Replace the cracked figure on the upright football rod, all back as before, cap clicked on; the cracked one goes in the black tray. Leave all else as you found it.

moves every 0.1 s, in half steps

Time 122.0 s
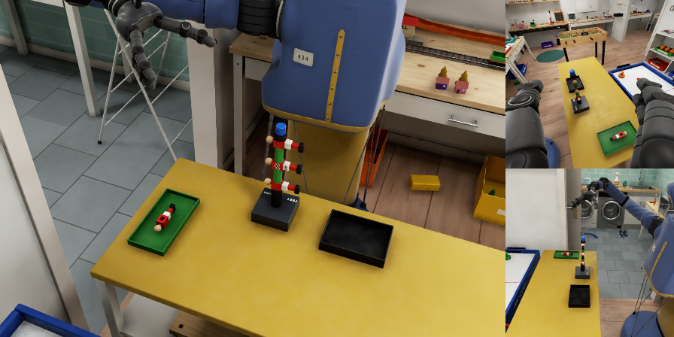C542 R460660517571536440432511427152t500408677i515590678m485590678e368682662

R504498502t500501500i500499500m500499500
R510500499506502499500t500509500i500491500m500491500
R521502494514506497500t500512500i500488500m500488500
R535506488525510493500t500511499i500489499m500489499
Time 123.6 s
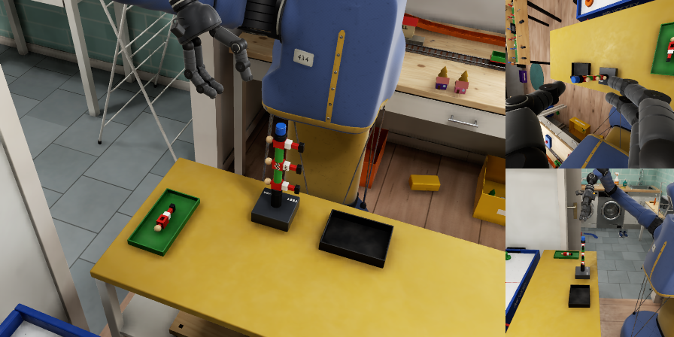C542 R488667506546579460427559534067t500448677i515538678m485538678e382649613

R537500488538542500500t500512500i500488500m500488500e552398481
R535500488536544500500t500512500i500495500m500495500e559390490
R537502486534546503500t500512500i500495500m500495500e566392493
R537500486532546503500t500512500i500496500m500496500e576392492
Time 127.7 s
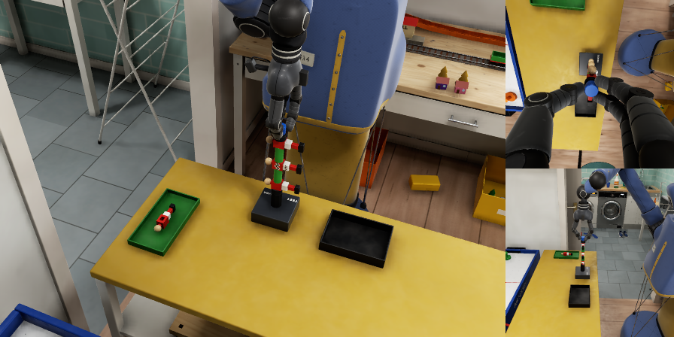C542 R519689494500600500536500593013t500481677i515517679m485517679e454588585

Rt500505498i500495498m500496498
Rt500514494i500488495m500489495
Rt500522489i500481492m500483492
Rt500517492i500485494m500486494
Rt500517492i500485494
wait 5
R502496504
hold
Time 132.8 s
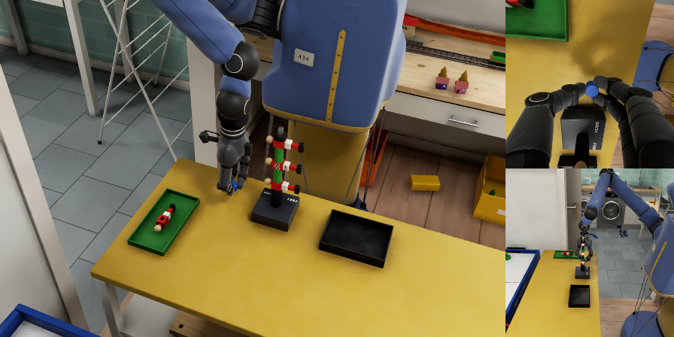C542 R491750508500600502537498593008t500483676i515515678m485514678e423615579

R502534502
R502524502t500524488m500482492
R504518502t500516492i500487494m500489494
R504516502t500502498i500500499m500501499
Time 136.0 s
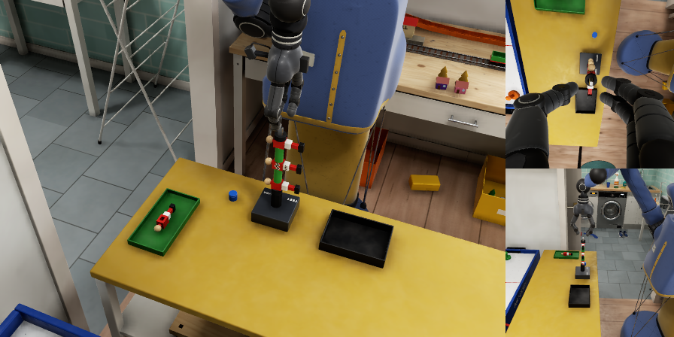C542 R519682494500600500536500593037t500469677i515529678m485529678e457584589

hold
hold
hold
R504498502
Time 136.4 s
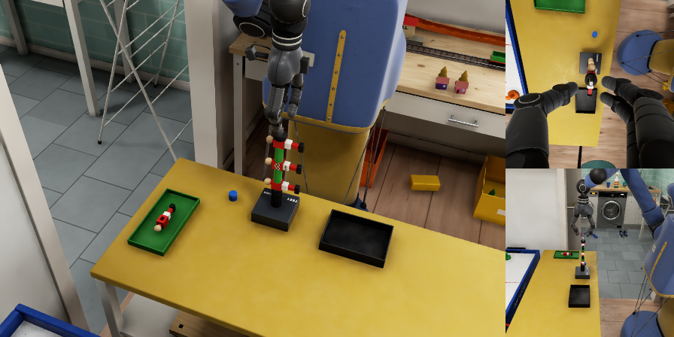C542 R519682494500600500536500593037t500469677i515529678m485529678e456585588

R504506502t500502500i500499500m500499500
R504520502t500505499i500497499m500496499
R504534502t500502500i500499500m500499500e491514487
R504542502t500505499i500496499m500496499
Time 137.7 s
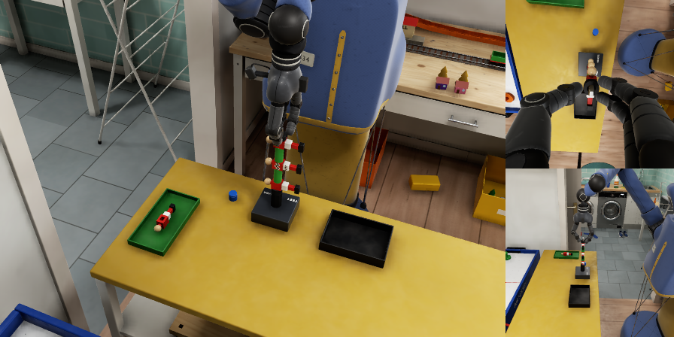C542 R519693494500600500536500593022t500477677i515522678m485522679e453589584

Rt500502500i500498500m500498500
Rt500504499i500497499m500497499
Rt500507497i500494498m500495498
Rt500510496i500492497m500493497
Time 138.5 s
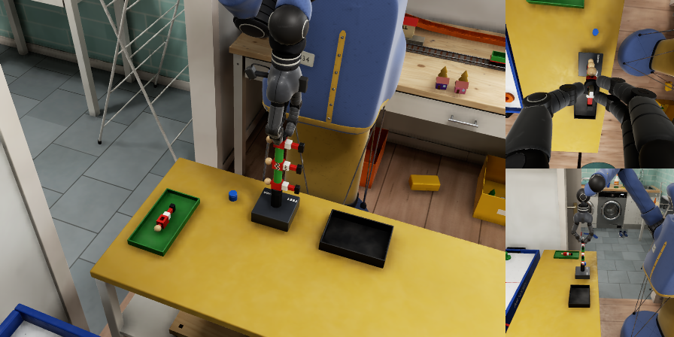C542 R519693494500600500536500593017t500480676i515520678m485519678e453589584

hold
R504484502
R504468502
R504458502
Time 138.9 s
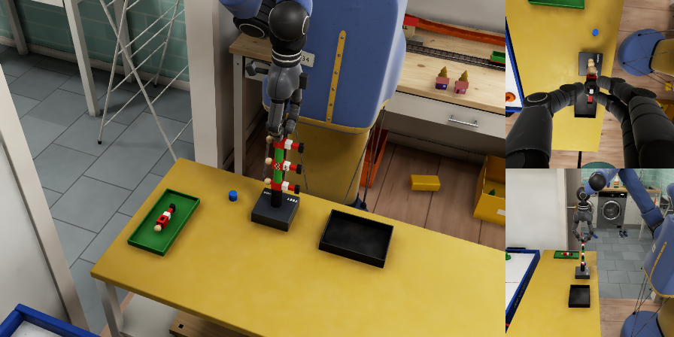C542 R519690494500600500536500593017t500480677i515520678m485519678e453588585

R502458502
R502462502
R504468502
R504482500
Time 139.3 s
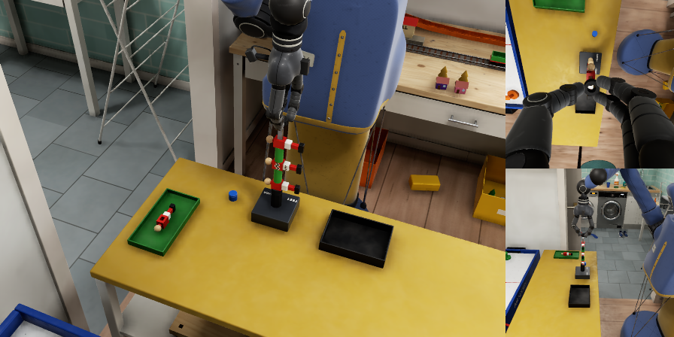C542 R519682494500600500536500593017t500480677i515520678m485519678e456585588

hold
R502498502
hold
hold
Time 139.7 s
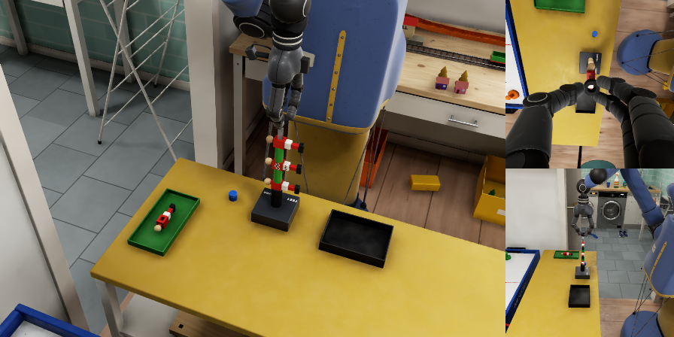C542 R519682494500600500536500593017t500480677i515520678m485519678e456585588

hold
R500482500e509490507
R492470497
R473470493
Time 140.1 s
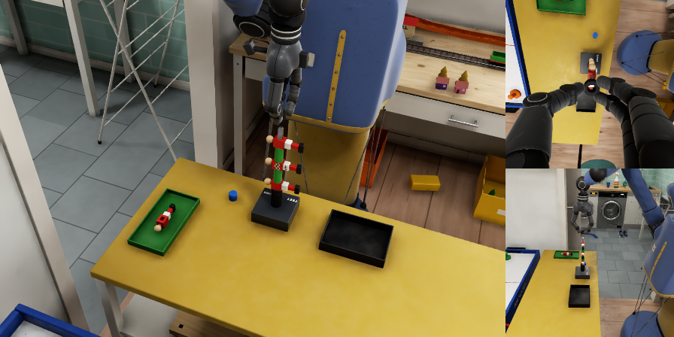C542 R517678494500600500536500593017t500480677i515520678m485519678e458583590

R450488487
R432512483
R424538480
R426560479500500502500
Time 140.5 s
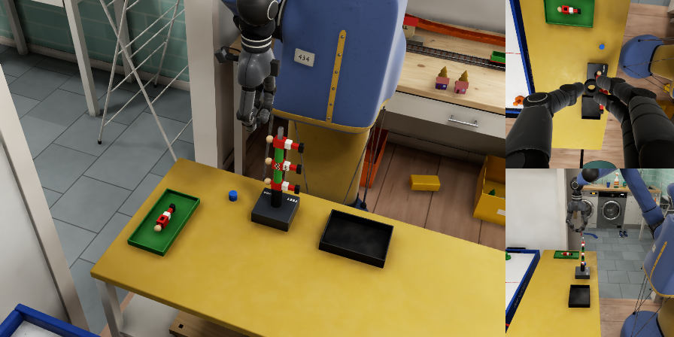C542 R502683489500600500536499593017t500480677i515520678m485519678e452585591

R434572483e458534480
R446580485e458536478
R457586488e457542474
R461594490e457548470
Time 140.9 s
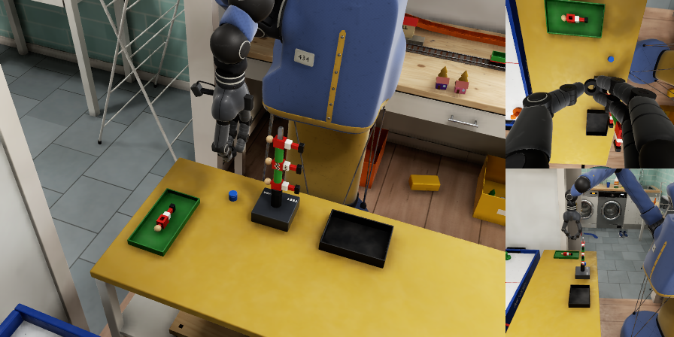C542 R490702486500600501536499593017t500480677i515520678m485519678e443593586

R467596491e459550468
R475598494e462550466
R479600496500500502500e466552465
R486600497e470552463
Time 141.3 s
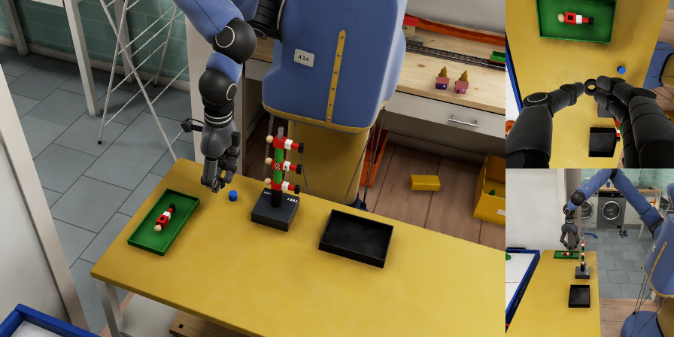C542 R484725484499600501536499593017t500480677i515520678m485519678e435604579

R490600499e472552465
R494598499e462570460
R496590500e454582461
R498574500
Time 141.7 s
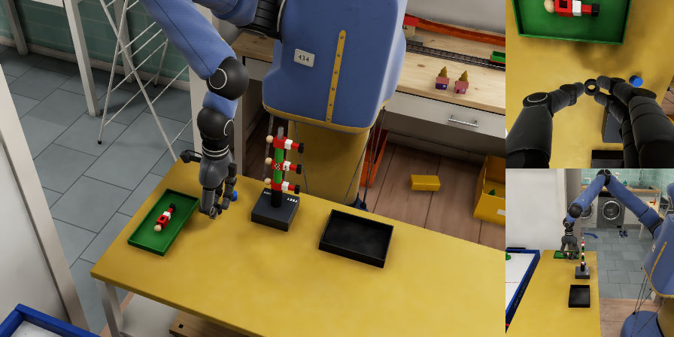C542 R482746484499600501536499593017t500480677i515520678m485519678e428618571

R500554502
R504534502
R504524502t500507498i500493498m500495499
R502522502t500502499i500498499m500498499
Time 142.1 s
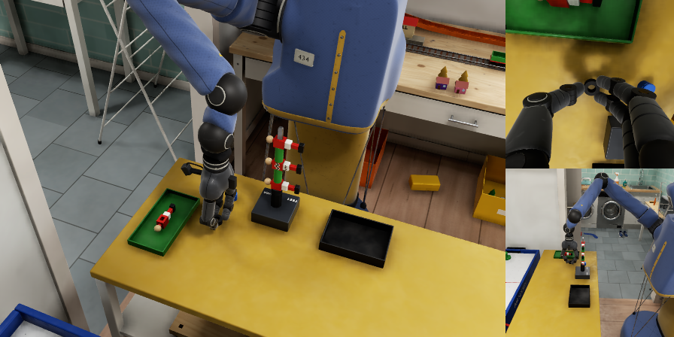C542 R482754484499600501536499593017t500480677i515520678m485519678e426624567

R500520502t500499500i500501500m500501500
R500510500t500498500i500502500m500502500
R502500500t500497500i500503500m500504500
Rt500496500i500504500m500504500
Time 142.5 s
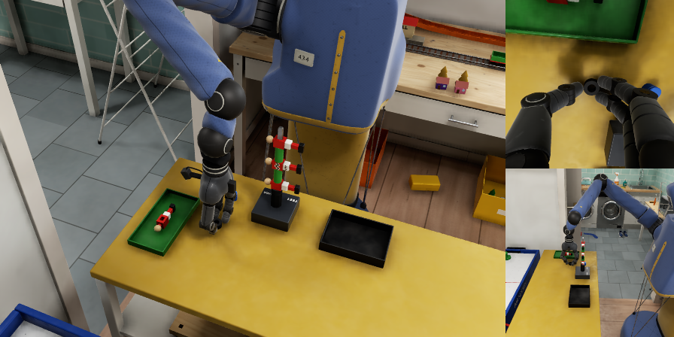C542 R482757483499600501536499593023t500477677i515523678m485521678e425626566

Rt500494500i500506500m500506500
Ri500504500
hold
R502492502
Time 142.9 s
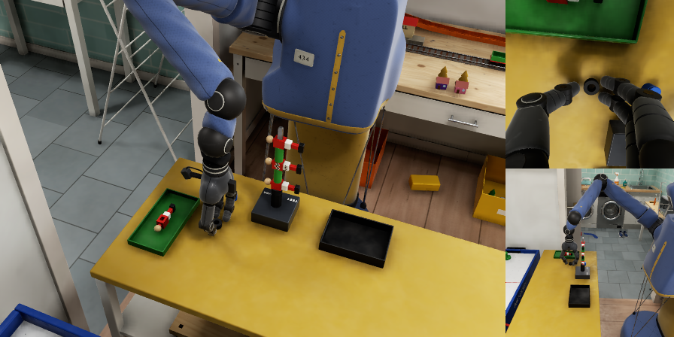C542 R482757483499600501536499593033t500472677i515527678m485526678e425626566

R502476502
R502458502
R504446502e510474515
R506436501e512466519
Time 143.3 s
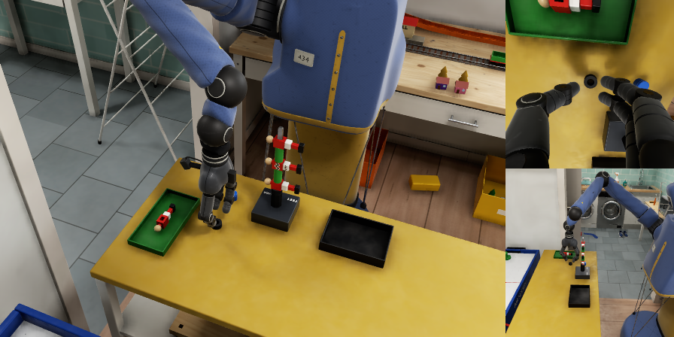C542 R482748484499600501536500593033t500471677i515527678m485527678e426621569

R506418501e514462523
R508404501500502500500e515458527
R510398503e519456526
R515396505e525454526
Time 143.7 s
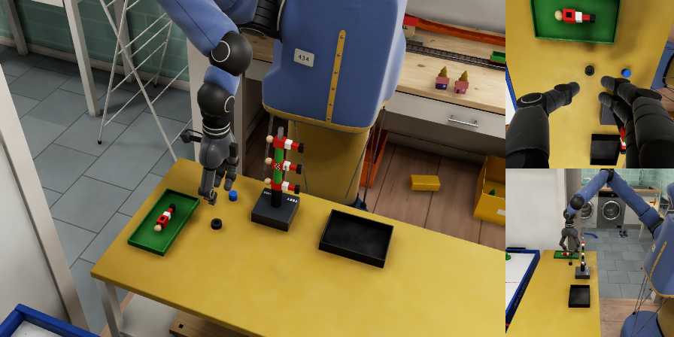C542 R483727484499600500537500593033t500471677i515527678m485527678e429611576

R519398504e529456525
R525400506500502500500e531456523
R529402507e532458521
R531400509500502500500e538458520
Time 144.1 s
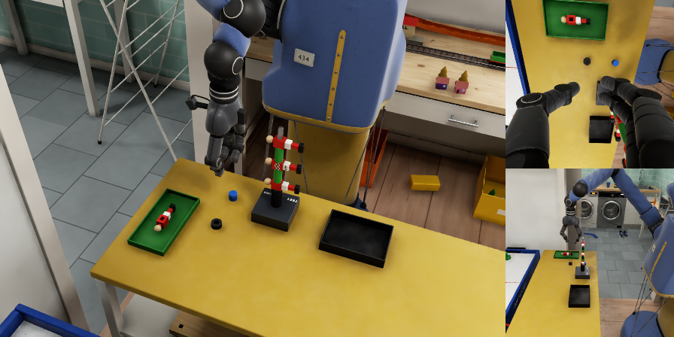C542 R488705485500600500538500592033t500471677i515527678m485527678e436601582

R537402510e542458520
R545404511500502500500e553450523
R552410515e567440529
R560416518e565448526
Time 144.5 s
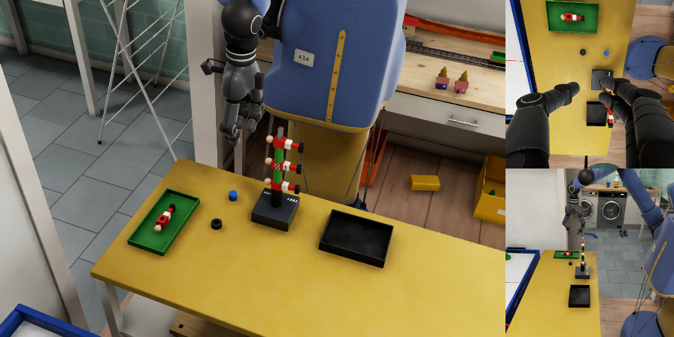C542 R498685488500600500539500592033t500471677i515527678m485527678e447589589

R570424519500502500500e556462514
R574440521
R574464521
R568490519
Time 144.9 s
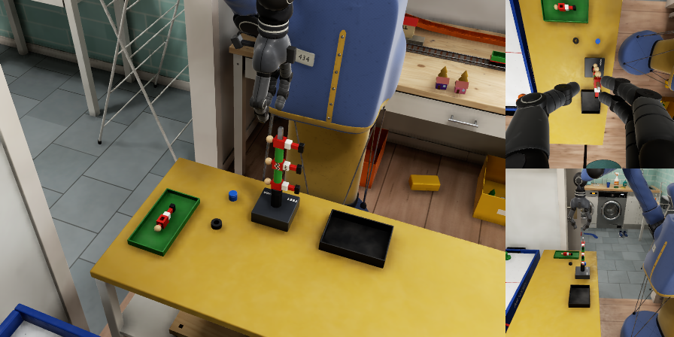C542 R513674492500600500540501592033t500471677i515527678m485527678e458582592

R556514514
R539530510500502500500
R523536506
R511528505
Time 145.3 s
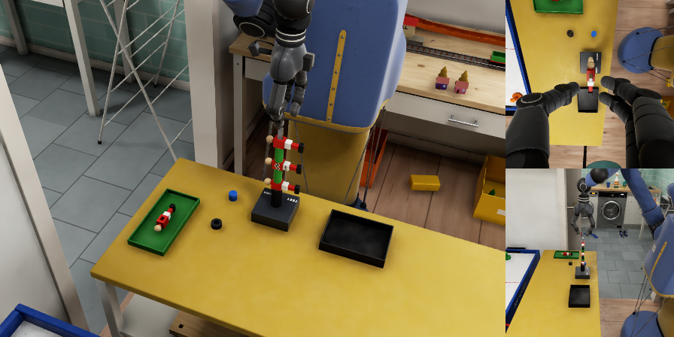C542 R520681494499600500541501591033t500471677i515527678m485527678e458584588

R504512504
hold
hold
hold
R502512500t500502500i500498500m500499500
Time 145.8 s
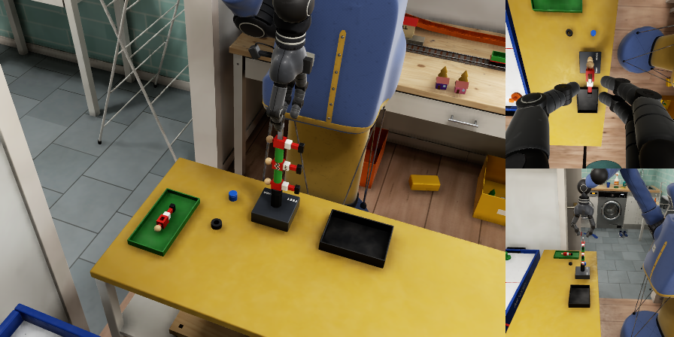C542 R520682494500600500541500591033t500471677i515527678m485527678e457585587

R502528502
R502542502t500501500e484520484
R502550502e482522480
R504548502e482522478
